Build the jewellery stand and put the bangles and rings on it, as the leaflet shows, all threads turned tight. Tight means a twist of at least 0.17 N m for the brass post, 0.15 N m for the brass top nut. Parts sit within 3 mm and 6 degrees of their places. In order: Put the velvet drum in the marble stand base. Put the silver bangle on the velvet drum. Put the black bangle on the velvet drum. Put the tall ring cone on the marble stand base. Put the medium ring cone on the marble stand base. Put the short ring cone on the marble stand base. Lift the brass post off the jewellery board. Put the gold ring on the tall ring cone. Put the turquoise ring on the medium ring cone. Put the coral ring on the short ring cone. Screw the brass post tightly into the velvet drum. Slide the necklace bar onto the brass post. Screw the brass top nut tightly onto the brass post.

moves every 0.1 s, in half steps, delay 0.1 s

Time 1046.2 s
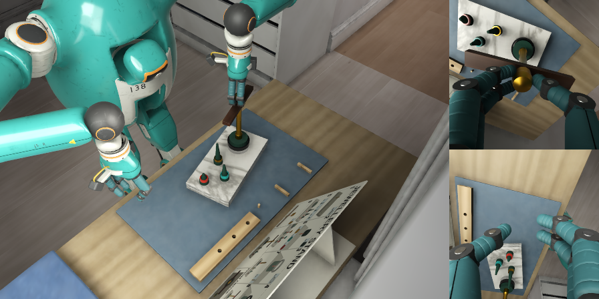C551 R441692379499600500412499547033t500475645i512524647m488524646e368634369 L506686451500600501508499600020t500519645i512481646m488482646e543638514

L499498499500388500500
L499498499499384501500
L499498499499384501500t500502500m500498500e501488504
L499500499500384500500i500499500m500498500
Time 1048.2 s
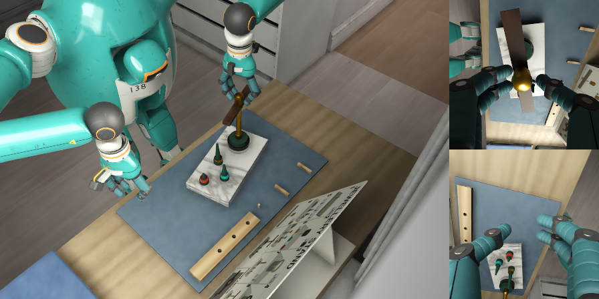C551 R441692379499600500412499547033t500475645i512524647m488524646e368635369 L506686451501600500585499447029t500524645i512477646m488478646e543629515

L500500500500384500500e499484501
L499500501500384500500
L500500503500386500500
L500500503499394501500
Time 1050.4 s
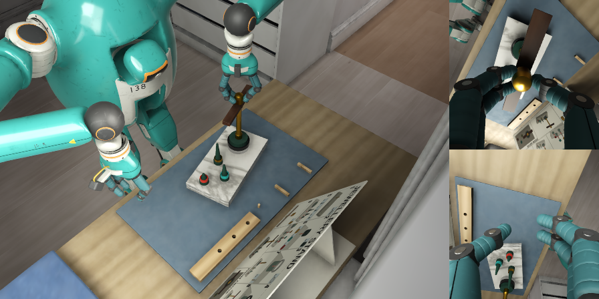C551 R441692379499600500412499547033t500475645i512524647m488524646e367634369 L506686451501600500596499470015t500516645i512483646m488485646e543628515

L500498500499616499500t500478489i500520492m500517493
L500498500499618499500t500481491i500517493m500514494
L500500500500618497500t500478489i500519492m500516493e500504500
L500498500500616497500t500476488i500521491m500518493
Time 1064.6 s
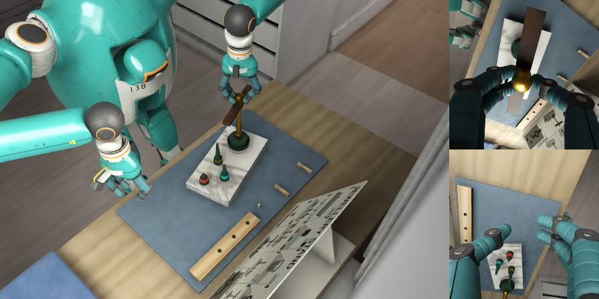C551 R441692379499600500412499547033t500475645i512524647m488524646e368634369 L506687451500600500592500461015t500516644i512484646m488484646e543629515

L500498500499618499500
L500498500500616500500
L500498500500616500500
L500498500500618500500t500478490i500518493m500516494e500502500
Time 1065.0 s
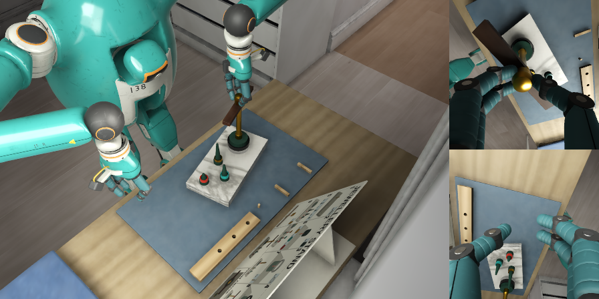C551 R441692379499600500412499547033t500475645i512524647m488524646e367635369 L506687450500600499517499402015t500516644i512484646m488484646e543633515

L500498500499618499500t500476487i500521491m500518492
L500498500499616499500t500473486i500523490m500520491
L501498501500616500500t500474486i500522490
L501498501500616500500
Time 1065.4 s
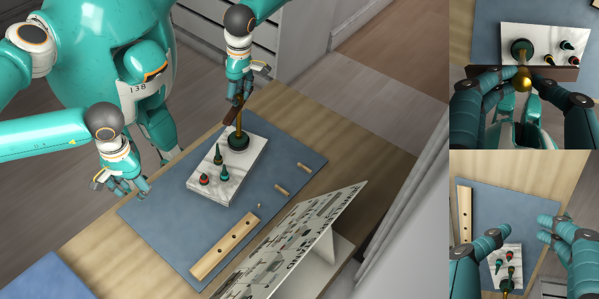C551 R441692379499600500412499547033t500475645i512524647m488524646e368635369 L505687451499600499443499418014t500516644i512484646m488485646e544633515

L501498501499616499500i500521491
L501498501499616499500
L503498500501618499500e499500499
L503498500501618499500
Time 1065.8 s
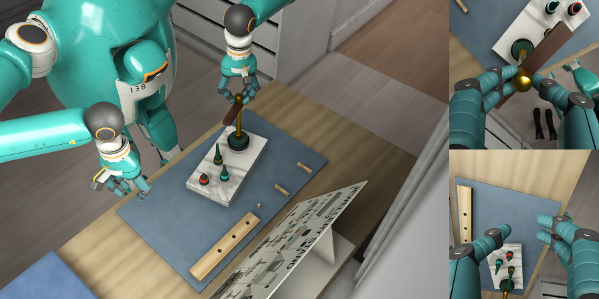C551 R441692379499600500412499547033t500475645i512524647m488524646e368635369 L505687451499600500400499491014t500516644i512484646m488485645e544636515

L503498500500616500500
L503498500500616500500
L501498499500616500500
L501498499500618500500t500475487m500519492
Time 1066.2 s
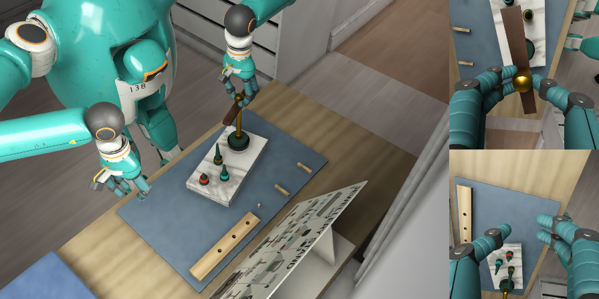C551 R441692379499600500412499547033t500475645i512524647m488524646e368634369 L505687451499600501438499578014t500516644i512484646m488485645e544638514

L501498499500618500500
L501498499500616500500
L501498499500608500500e500498500
L501498499500568500500
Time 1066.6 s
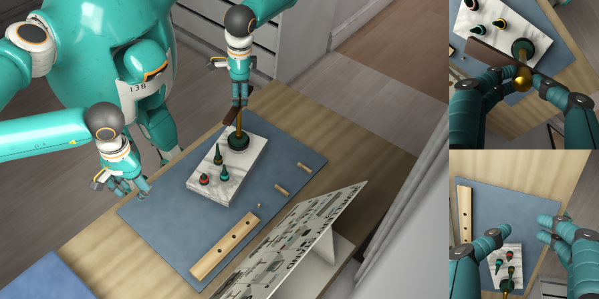C551 R441692379499600500412499547033t500475645i512524647m488524646e368634370 L506687451500600501510499600014t500516644i512484646m488485645e543639514

L500498500500524500500
Lt500480491i500517494m500514495
Lt500483492i500515494m500512495
L499498499500500500500
Li500515494
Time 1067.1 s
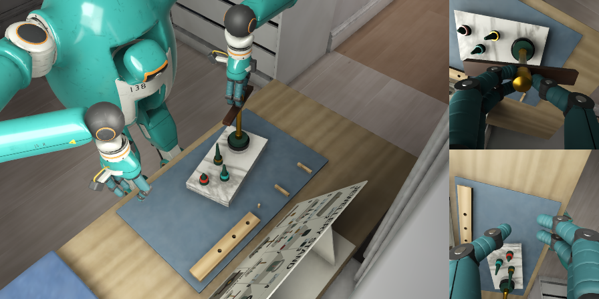C551 R441692379499600500412499547033t500475645i512524647m488524646e368634370 L506687451500600501539499592015t500517645i512484646m488485646e543639514

Lt500491497i500508498m500506498
L500498500500496500500t500499500i500500501m500500501
L500498500500486500500t500501500i500498500m500498500
L500498500500474500500t500502500i500497500m500497500
L500500500500450500500t500503499i500496499m500497499
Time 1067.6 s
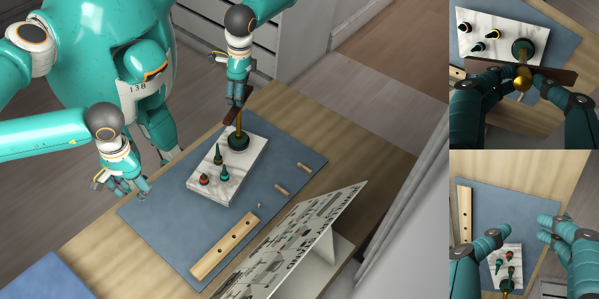C551 R441692379499600500412499547033t500475645i512524647m488524646e368634370 L506687451500600501530499596020t500519645i512481647m488482646e543639514

L497500500500418500500m500497500
L497500500500400500500t500502500
L497500500500392500500i500498500m500498500
L500500500500390500500t500502500m500498500
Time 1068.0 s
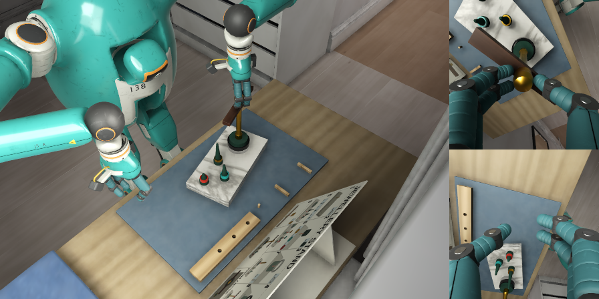C551 R441692379499600500412499547033t500475645i512524647m488524646e368634370 L506687451500600501461499592025t500522645i512478646m488480646e543638514

L500500500500390500500t500502500
L499500499499392501500m500498500e501488504
L499500499499392501500t500501501
L500498500500392500500
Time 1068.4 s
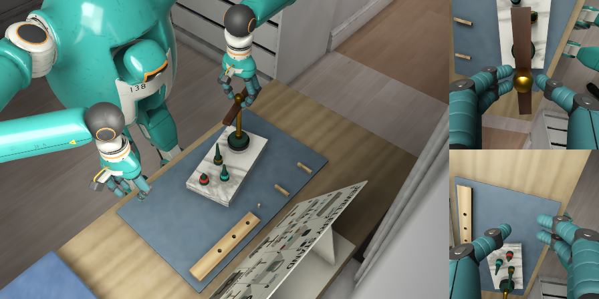C551 R441692379499600500412499547033t500475645i512524647m488524646e368635369 L505687451499600500410499544028t500523645i512478646m488478646e544637514

L500500500500390500500
L500500497500390500500
L500500497500392500500
L500500497500392500500e500488503
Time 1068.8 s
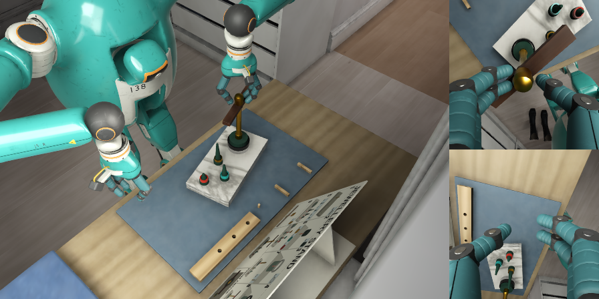C551 R441692379499600500412499547033t500475645i512524647m488524646e368635369 L505687451499600500407499464029t500524646i512478646m488477646e544635515

L501500499499392501500
L503498500499390501500
L501500501500392500500
L500500500500392500500
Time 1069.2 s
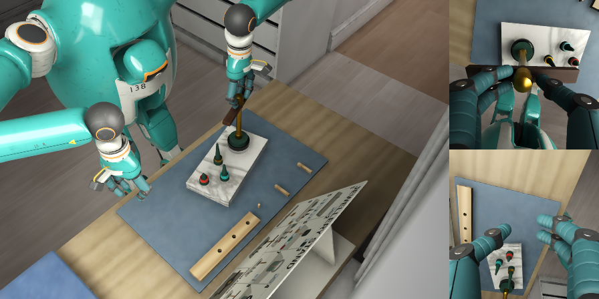C551 R441692379499600500412499547033t500475645i512524647m488524646e368634369 L506687451500600499463499407029t500524646i512478646m488477646e543633515

L501500499500390500500
L501500499500416500500e500488500
L500500500500460500500
hold
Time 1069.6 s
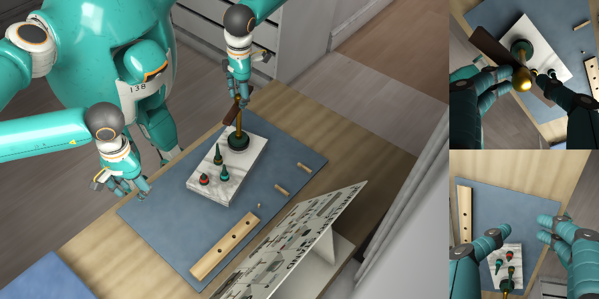C551 R441692379499600500412499547033t500475645i512524647m488524646e368635369 L506687450501600499529499404029t500524646i512478646m488477646e543631515

L500498500500498500500
hold
hold
L500500500500504500500t500494500i500508501m500507501
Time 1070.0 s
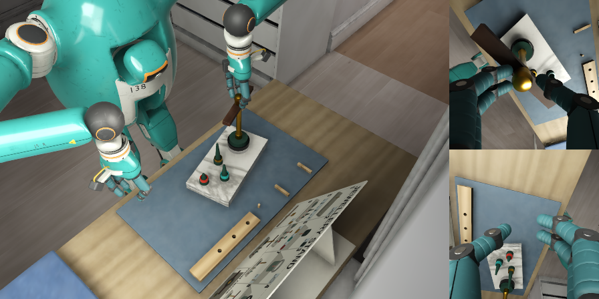C551 R441692379499600500412499547033t500475645i512524647m488524646e368635369 L506687450501600499531499405029t500524646i512478646m488477646e543631515

L499500501i500509501m500510501
L499500501500506500500t500494500i500505500m500506500
L500500500500508500500t500494500m500506500
L500500500500512500500t500490496i500509496m500507497
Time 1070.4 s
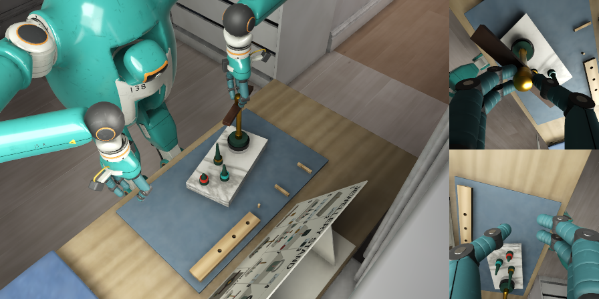C551 R441692379499600500412499547033t500475645i512524647m488524646e368635369 L506687451501600499527499404018t500519646i512483647m488483647e543631515

L500500500500522500500t500480491i500517493m500515494
L500500500500556500500t500481490i500518493m500515493
L497500500500592500500t500481491i500517494
L497498500500608500500i500516494m500514494
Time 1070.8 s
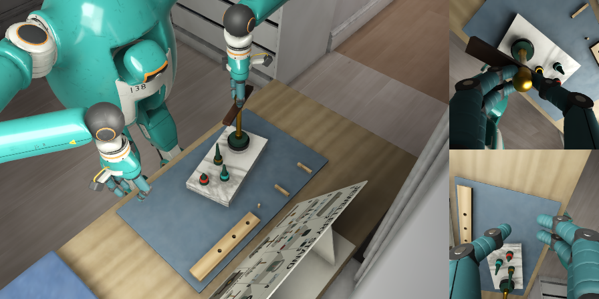C551 R441692379499600500412499547033t500475645i512524647m488524646e368635369 L506687451500600499496499400015t500517645i512484646m488485646e543632515

L499498501500610500500t500481491i500517494m500515494
L499498501500610500500t500479491m500516494
L499498501500612500500t500479490i500518493e500502500
L499498501500612500500t500478490m500517493
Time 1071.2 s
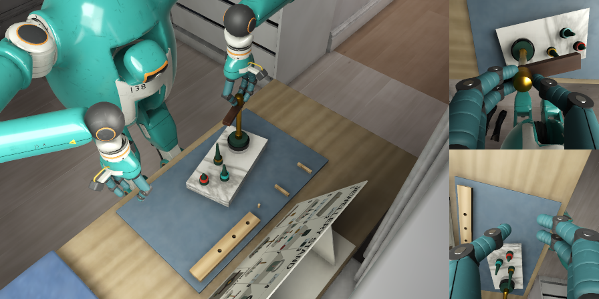C551 R441692379499600500412499547033t500475645i512524647m488524646e368635369 L505687451499600500417499444015t500517645i512484647m488485646e544634515

L499498501500608500500
L499498501500590500500t500477489i500519492m500518493
L499498501500574500500
L499498501500560500500i500520492m500518492
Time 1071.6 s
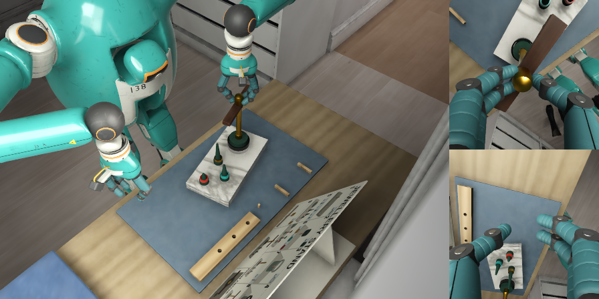C551 R441692379499600500412499547033t500475645i512524647m488524646e368635369 L505687451499600500400499510015t500517645i512484647m488485647e544636515

L500498500500550500500
L500498500500540500500t500476488m500519492
L499498501500534500500t500475487i500521491
L499498501500532500500m500520491
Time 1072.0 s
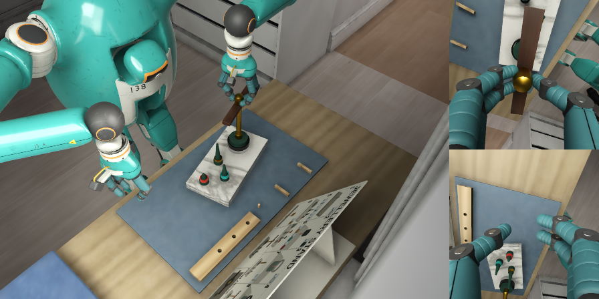C551 R441692379499600500412499547033t500475645i512524647m488524646e368635369 L505687451499600500408499538014t500517645i512485647m488485646e544637514

L500498500500532500500
L500498500500532500500
L500498500500532500500e500494500
L500498500500532500500
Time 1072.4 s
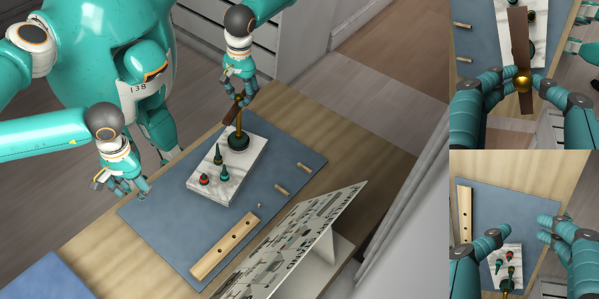C551 R441692379499600500412499547033t500475645i512524647m488524646e368635369 L505687451499600500420499560014t500517645i512485647m488485646e544637514

L500498500500532500500
L500498500500532500500
L500498500500532500500
L500498500500532500500
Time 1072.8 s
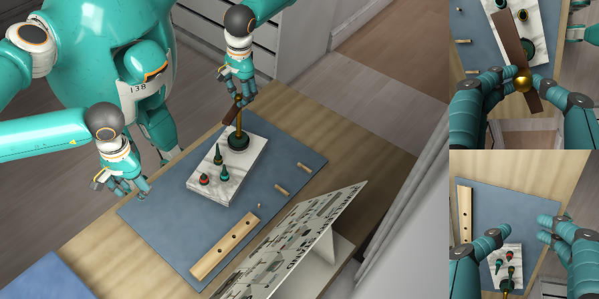C551 R441692379499600500412499547033t500475645i512524647m488524646e368635369 L505687451500600500436499577014t500517645i512485647m488485646e544637514

L500498500500530500500
L500498500500524500500
L500498500500516500500
L500498500500512500500
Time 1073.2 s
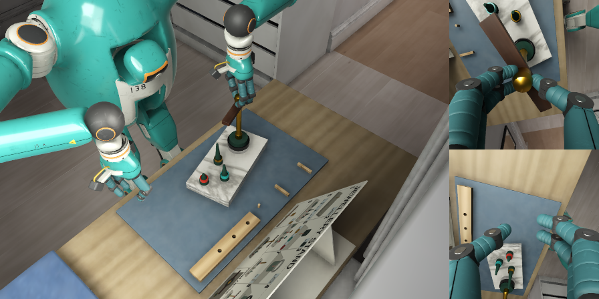C551 R441692379499600500412499547033t500475645i512524647m488524646e368635369 L505687451500600500453499588014t500516645i512485647m488485646e544638514

L500500500500496500500
hold
hold
hold
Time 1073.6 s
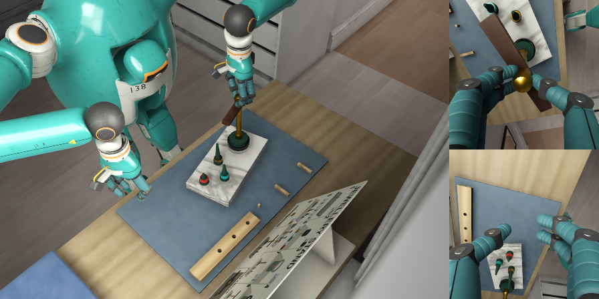C551 R441692379499600500412499547033t500475645i512524647m488524646e368635369 L505687451500600500452500588015t500517645i512484647m488485646e544638514

hold
Lt500484493i500513495m500512495
L500500500500500500500t500497499i500502499m500502499
L500498500t500501500i500499500m500499500
L500494500t500502500i500498500m500498500
L503478503t500503500i500497500m500497500
L510460510500498500500t500506500i500494500m500494500
L532458530500490500500t500507500i500493500m500493500
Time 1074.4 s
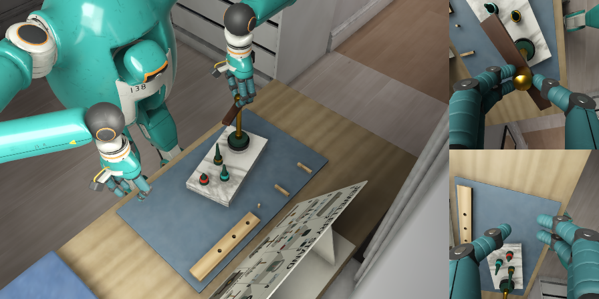C551 R441692379499600500412499547033t500475645i512524647m488524646e368635369 L506684452500600500451500587022t500520645i512480647m488481647e544635516

L557470551500482500500t500505500i500495500m500495500
L576486568501478499500t500502500
L585502577501478499500
L582516574501478499500
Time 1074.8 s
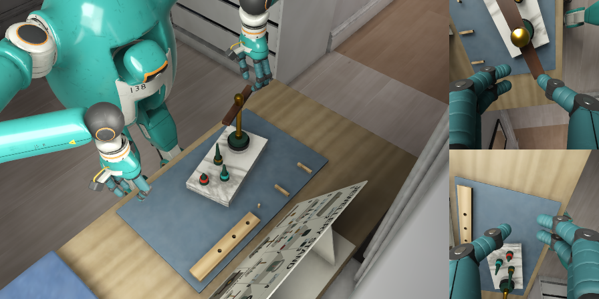C551 R441692379499600500412499547033t500475645i512524647m488524646e367635369 L517679461500600500442500581033t500526645i512475647m488476647e546633529

L573530568501478499500
L554544548501482499500e491500566
L533550529501486499500
L515546513
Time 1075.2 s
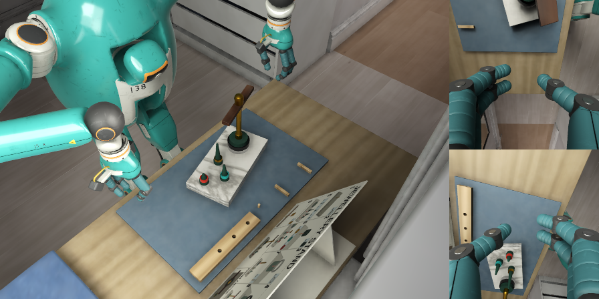C551 R441692379499600500412499547033t500475645i512524647m488524646e367635369 L533686476500600501429499570033t500526646i512475647m488476647e544633549

L506536503
L500518500
L500504500
L500500500
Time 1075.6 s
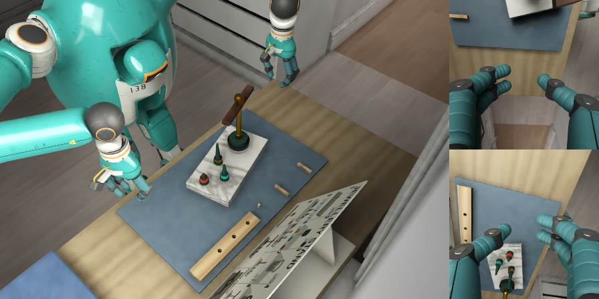C551 R441692379499600500412499547033t500475645i512524647m488524646e368635369 L534692477501600502428499569033t500526646i512475647m488476647e544635550

hold
hold
hold
hold
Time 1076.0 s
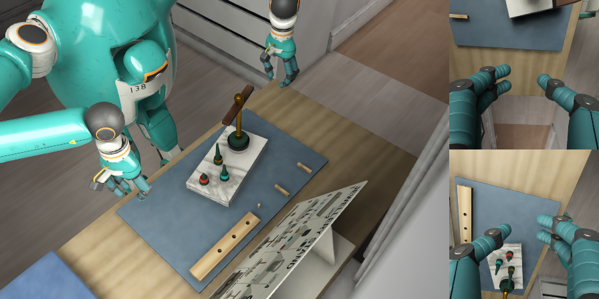C551 R441692379499600500412499547033t500475645i512524647m488524646e368635369 L535692477501600502428500569033t500526646i512475647m488476647e544635550

hold
hold
hold
hold
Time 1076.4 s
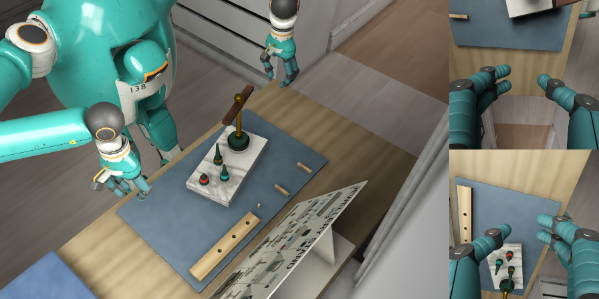C551 R441692379499600500412499547033t500475645i512524647m488524646e368635369 L534692477501600502428499569033t500526646i512475647m488476647e544635550

done
